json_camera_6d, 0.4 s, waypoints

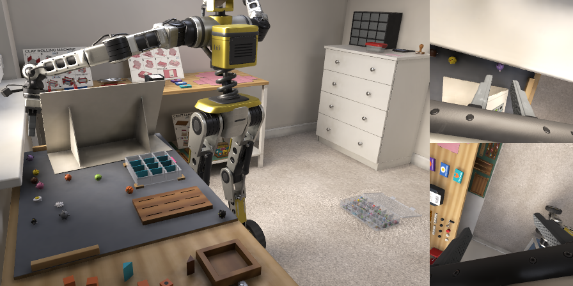R -21 -721 2146, -9 87 48, 87 31 -40, 110. L -644 -40 1270, -13 98 17, -45 -21 87, 33. Base. Camera 551, 1 -93 -37
{"right": {"position": [-0.021, -0.721, 2.146], "rotation": [0.493, -0.382, 0.782, 0.865, 0.307, -0.396], "gripper": 0.110}, "left": {"position": [-0.644, -0.040, 1.270], "rotation": [-0.884, -0.041, -0.465, -0.447, -0.210, 0.869], "gripper": 0.033}, "base": [0.000, 0.000, 0.000]}

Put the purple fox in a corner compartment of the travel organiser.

{"right": {"position": [-0.021, -0.721, 2.145], "rotation": [0.493, -0.382, 0.782, 0.865, 0.307, -0.396], "gripper": 0.110}, "left": {"position": [-0.656, 0.045, 1.281], "rotation": [-0.885, -0.042, -0.464, -0.446, -0.210, 0.870], "gripper": 0.033}, "base": [0.000, 0.000, 0.000]}
